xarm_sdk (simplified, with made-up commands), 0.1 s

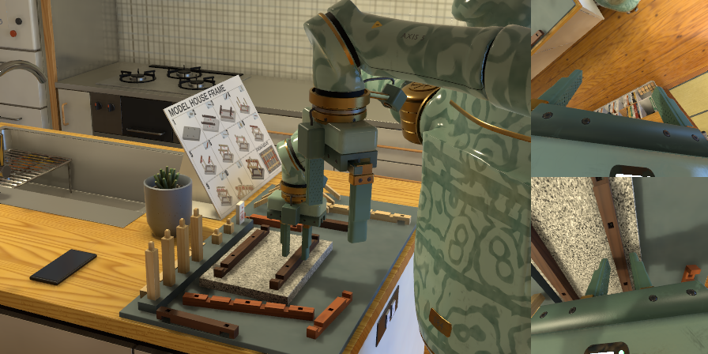R 227 -403 61, 1 1 -100, -73 68 0, 31. L 398 116 379, 0 0 -100, 0 100 0, 110. Base. Camera 771 872 732, -33 -88 -34, -94 35 1
right.set_servo_cartesian([227.3, -402.7, 61.1, 180.0, 0.7, -132.9])
right.set_gripper_position(242)
left.set_servo_cartesian([398.3, 116.4, 379.0, 179.9, -0.1, -180.0])
left.set_gripper_position(850)
base.move(0.0, 0.0, 0.0)

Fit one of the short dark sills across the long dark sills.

right.set_servo_cartesian([246.6, -392.1, 77.8, 180.0, 0.7, -125.9])
left.set_servo_cartesian([398.1, 116.5, 379.1, 180.0, 0.0, -180.0])
base.move(0.1, 0.0, 0.0)
